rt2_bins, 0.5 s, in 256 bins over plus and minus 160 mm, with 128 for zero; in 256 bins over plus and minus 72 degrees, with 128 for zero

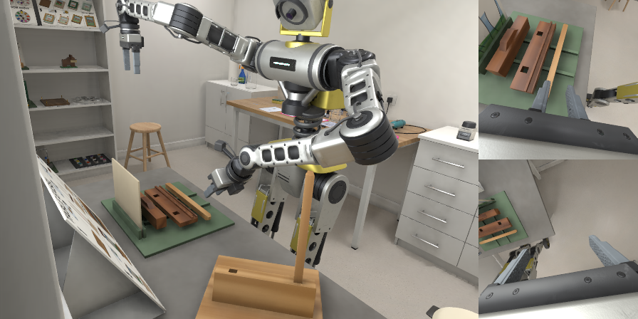R 422 -475 389, 0 0 -100, 0 -100 0, 110. L 351 30 96, 17 -67 -72, -98 -16 -8, 30. Base. Camera 774 778 525, -53 -77 -35, -84 54 5

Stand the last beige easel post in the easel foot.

0 128 128 128 128 128 128 0 153 58 113 139 137 123 186 128 128 128
